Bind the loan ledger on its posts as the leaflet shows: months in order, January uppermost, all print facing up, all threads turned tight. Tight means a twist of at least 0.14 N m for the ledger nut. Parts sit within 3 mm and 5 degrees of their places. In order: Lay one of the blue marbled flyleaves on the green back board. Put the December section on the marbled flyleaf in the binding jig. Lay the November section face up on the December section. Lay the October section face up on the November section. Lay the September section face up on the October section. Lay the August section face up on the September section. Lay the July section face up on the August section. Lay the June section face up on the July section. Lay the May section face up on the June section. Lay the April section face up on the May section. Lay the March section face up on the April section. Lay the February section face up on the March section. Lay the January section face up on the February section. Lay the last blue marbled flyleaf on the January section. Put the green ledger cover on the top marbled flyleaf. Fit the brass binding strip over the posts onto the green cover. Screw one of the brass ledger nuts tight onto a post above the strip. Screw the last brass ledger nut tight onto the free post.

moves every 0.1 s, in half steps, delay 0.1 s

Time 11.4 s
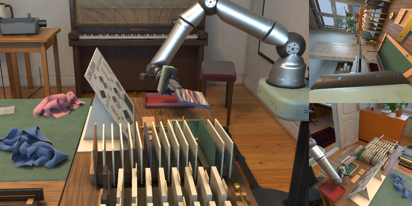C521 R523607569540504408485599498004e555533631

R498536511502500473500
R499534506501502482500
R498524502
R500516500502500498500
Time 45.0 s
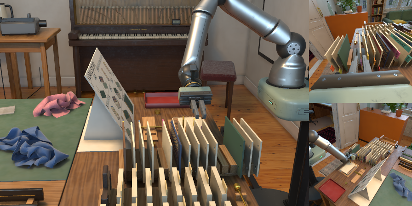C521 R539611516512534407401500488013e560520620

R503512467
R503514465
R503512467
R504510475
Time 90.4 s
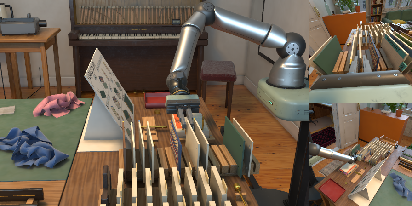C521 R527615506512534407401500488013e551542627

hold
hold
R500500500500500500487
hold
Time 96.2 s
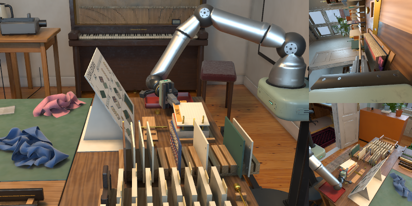C521 R522622570540512409499599513004e553544643

R500508498
hold
hold
hold
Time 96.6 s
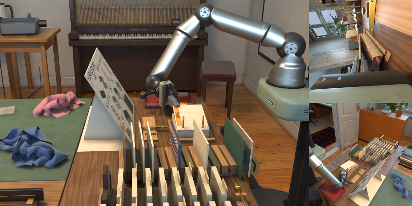C521 R522623570540516410499599517004e553544642

hold
R500500500500500500529
hold
hold
hold
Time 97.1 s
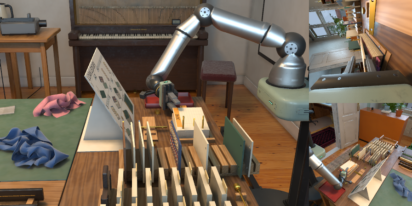C521 R522623570540516410499598517033e553544642

R500500502
R500500510
R499500518
R495498533
R495496543498500502480
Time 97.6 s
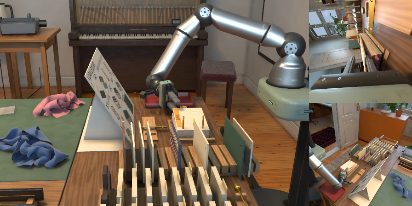C521 R522623572540516410499599517033e553544644

R495490535498500511500e510494525
R497482517497498519500
R502470500496496527500
R504462485495496533500
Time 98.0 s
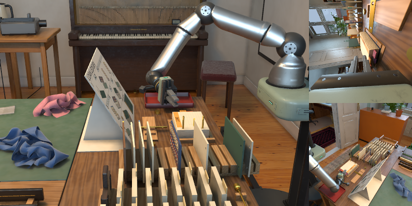C521 R521620579539518410489598515013e556540648

R503460479493496535500
R502462477493496535500
R506466471494496537500
R506472463494496537500
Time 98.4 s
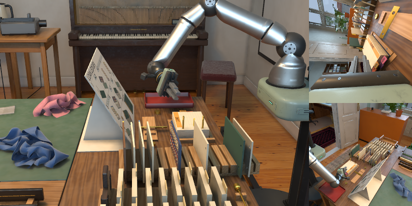C521 R522612574535525410461592510013e560530647

R508480448493494535500
R510488438493494535500
R512492433493496535500
R513494431493496535500e503490493
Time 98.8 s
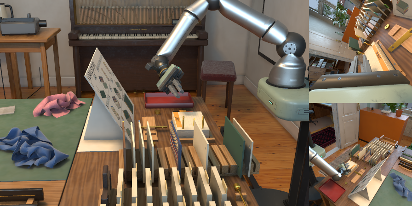C521 R524608562531529410437577503013e562526644

R513494431494496537500
R512494433494496537500
R511492431493496535500
R509494432493498535500
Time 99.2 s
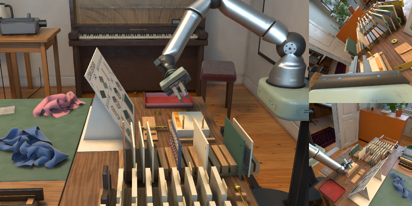C521 R527606546526533409417556497013e561525642

R512498433494498537500
R510502436494496537500
R511510440493496535500
R509514444493496535500
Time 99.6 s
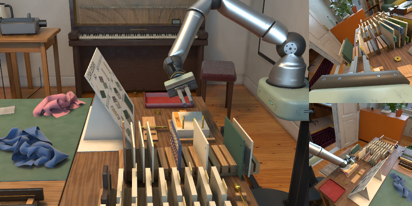C521 R530606531519534408405530492013e559528640

R510514446493496535500
R508514448495496531500
R506512461496498523500
R504506475497500517500
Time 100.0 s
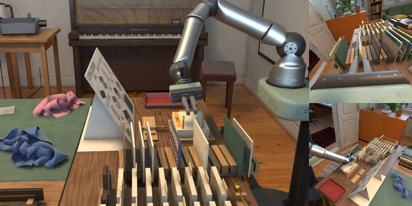C521 R532609520514534407401508488013e556534639

hold
R500500498
hold
hold
R501504492
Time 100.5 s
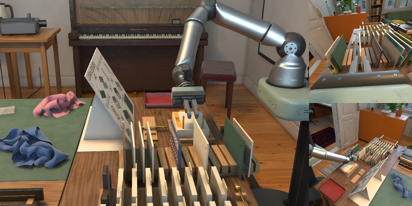C521 R532610517511534407401500488013e555537639

R501508484
R502510473
R503512467
R505514465
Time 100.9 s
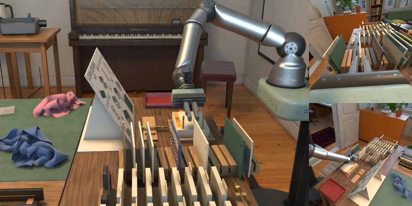C521 R532612513511534407401500488013e552540635

R505514467
R504510475
R501506484
R501502492
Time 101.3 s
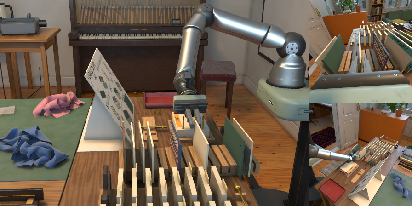C521 R533615506511534407401500488013e551544632

hold
hold
R500500500500498500487
hold
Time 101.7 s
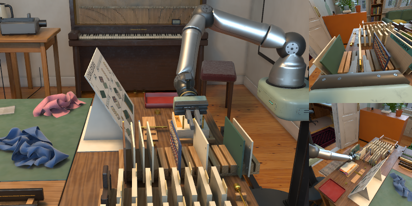C521 R533615506511534407401500488012e550544631

hold
hold
R500498500
R500488500e503494504
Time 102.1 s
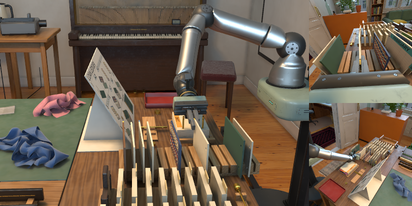C521 R533615505512534407401500488004e550544631

R500476502500500500500
R501458508
R500440514
R497426531
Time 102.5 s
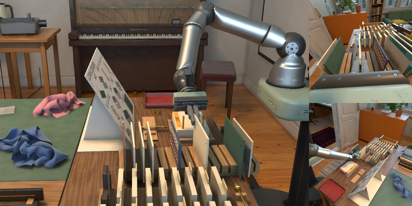C521 R533610506511534407401500488004e552539632

R493420548
R493418556
R493422558500500498500
R494438562500500490500
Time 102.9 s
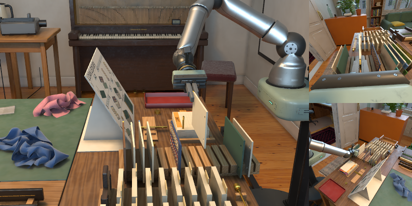C521 R532590517511534407401500488004e565518639

R494460564501500482500
R490482564502500473500
R488498567503500467500
R489506569502500463500
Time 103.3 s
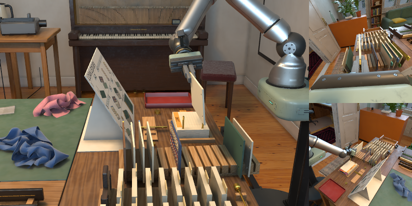C521 R530583532517534407402517489004e571512642

R491506568502500463500
R491506568502502463500
R489506569503502465500e499512522
R490506566503500465500e498516523
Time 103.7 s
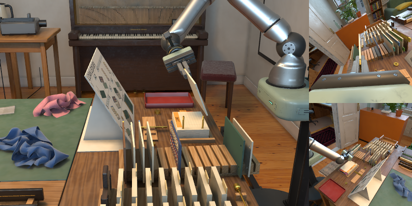C521 R528584545524530408409541490004e571512645

R490508562502500463500
R492514552504500463500
R492524540504500463500
R494532525502502463500
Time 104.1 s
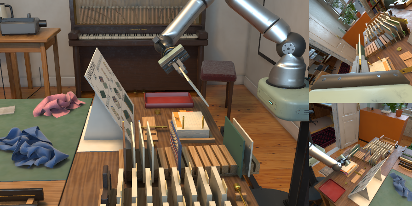C521 R526586560533524409427568492004e569518649

R495536517502502463500
R496536513502502463500
R496538513503502465500
R496538513503500465500
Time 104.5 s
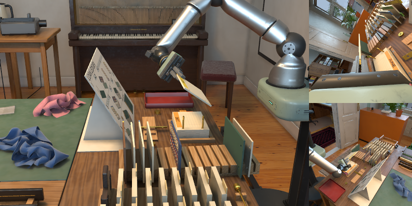C521 R525594564537516409449586495004e563526649

R496538513504500463500
R494538513504502463500
R494538513502502463500
R496540513503500465500
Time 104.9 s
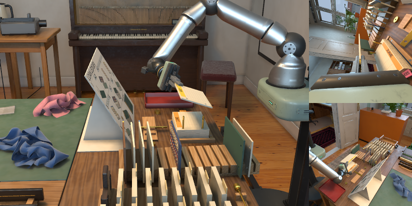C521 R524602567540509409472596497004e559534648

R496538511503500467500
R495536509502502473500e487542506
R497534507501502482500
R499526504
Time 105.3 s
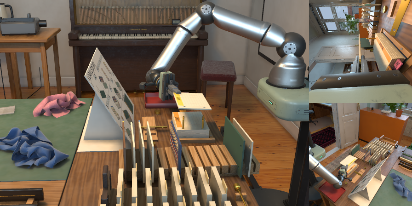C521 R523611570541501409496600499004e555544648

R500516500
R500506500500500500500
hold
R500500500
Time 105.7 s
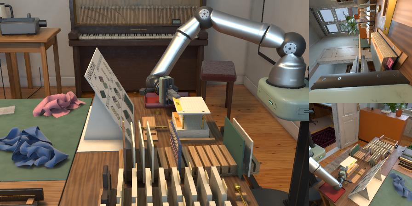C521 R522615570540500408500600500004e554547648

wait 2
R502502500
R502504500502500498500
R502506500504500497500
R500508500506500501500
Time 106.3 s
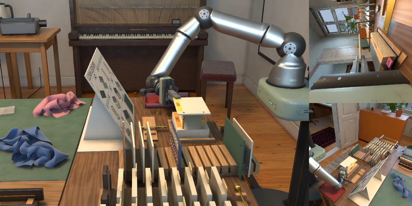C521 R523615570540501408501600501004e554547648

R500512500508500501500
R502516500508500501500
R504514499506500501500
R504508499504500499500
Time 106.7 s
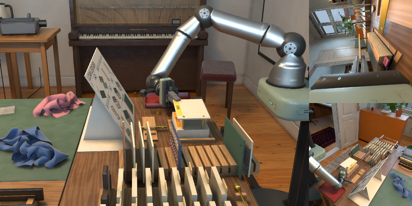C521 R523618570540506409500600507004e554546647

R498508500506500499500
R494510499508498501500
R496518499512500500500
R502526498518502501500
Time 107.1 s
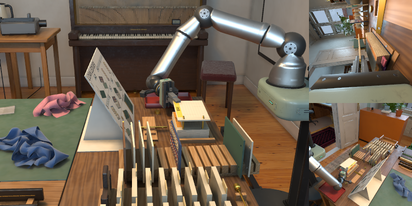C521 R523619570541507409500600508005e553547646

R502522498
hold
hold
hold
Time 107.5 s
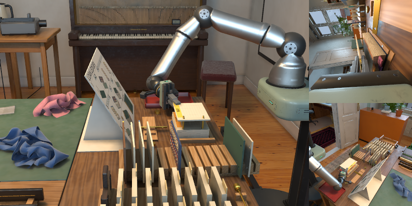C521 R523622570540510409500599511007e553546646

R500502498506500501500
R500492498502500500500
R500480500494500499500
R500470500488500500500
R500472500490500500500
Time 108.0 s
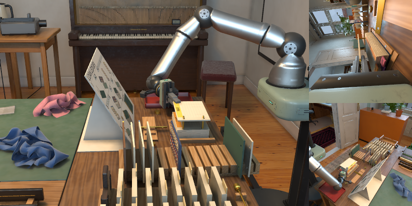C521 R523618570540504408500600505004e554547648

R500480502494500499500
R498490502
hold
hold
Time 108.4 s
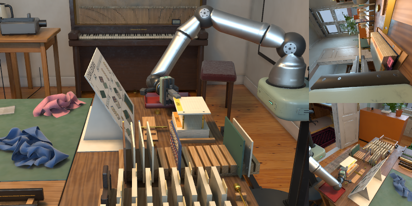C521 R523615570540501408501600501004e554546648

hold
R500508498502500500500
R502516498504500501500
R502518500506500501500
